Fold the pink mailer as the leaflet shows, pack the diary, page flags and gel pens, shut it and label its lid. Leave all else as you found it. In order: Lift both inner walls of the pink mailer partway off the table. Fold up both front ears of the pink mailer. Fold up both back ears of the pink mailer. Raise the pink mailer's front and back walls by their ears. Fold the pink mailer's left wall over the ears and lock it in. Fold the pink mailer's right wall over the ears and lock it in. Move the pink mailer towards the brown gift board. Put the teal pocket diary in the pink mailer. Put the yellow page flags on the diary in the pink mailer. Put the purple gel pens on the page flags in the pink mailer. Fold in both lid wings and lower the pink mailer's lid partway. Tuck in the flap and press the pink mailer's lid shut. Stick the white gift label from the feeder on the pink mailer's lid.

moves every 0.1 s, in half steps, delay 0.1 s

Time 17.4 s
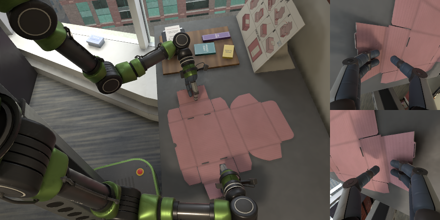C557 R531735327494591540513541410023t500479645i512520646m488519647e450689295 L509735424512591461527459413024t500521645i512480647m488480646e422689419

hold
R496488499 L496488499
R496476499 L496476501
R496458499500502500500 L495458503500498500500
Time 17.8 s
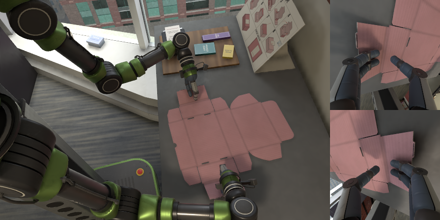C557 R531734327494591540513541410023t500479645i512520646m488519647e450689295 L509734424512591461526459413024t500521645i512480647m488480646e422689419

R497446495500504500500 L494446507
R502446480504506501500 L493446523496494499500
R506454462508506502500 L490454539493494496500
R507468457508506500500 L489468545493494496500
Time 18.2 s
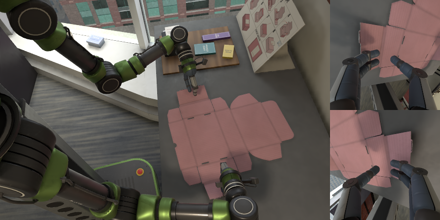C557 R531725323495590543510543410023t500479645i512520646m488519647e450689295 L508725428514590459529457414024t500521645i512480647m488480646e422689420

R507478458508506500500 L489478541493494496500
R504488472 L492488527
hold
hold
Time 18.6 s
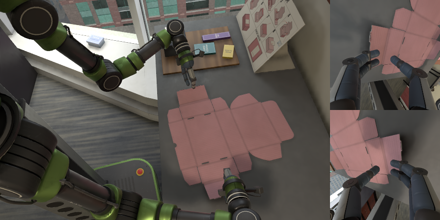C557 R532723319496589545509545411023t500479645i512520646m488519647e451689293 L507724432515589457530455416024t500521645i512480647m488480646e422689422

hold
hold
R500508490500498500500 L496508509500502500500
R503518478 L494520521
R505534466 L491536533
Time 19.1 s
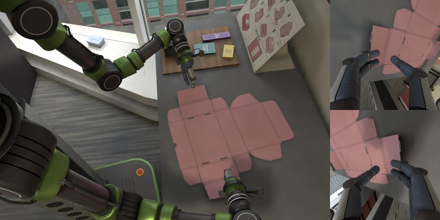C557 R532724318496589545509545411023t500479645i512520646m488519647e451688292 L507725433515589457529455416024t500521645i512480647m488480646e422688422

R507548465500498500500 L490548537500502500500
R503558474498498500500 L492556527502502500500
R501560488 L496560511
R497554504 L499554496
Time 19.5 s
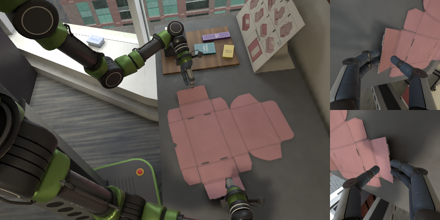C557 R533733313495589545510545411023t500479645i512520646m488519647e453688291 L506733438514589457529455415024t500521645i512480647m488480646e424688424

R495542515 L501542484
R493526525502500500500 L503526474498500500500
R492512529506500501500 L504512470494500499500
R492494527514502501500 L504494472485498495500
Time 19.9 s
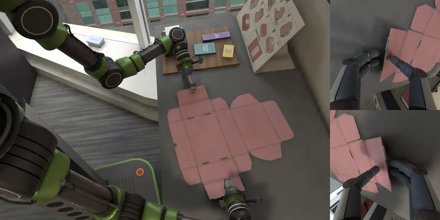C557 R533738316495589545510546412023t500479645i512520646m488519647e453688292 L506739435514589457529454416024t500521645i512480647m488480646e423688423

R493478523524504501500 L503478476477496491500
R494464521526504501500 L503464478475496491500
R492458521522502503500 L503458478481498492500
R490456530504498501500 L505456468496502499500
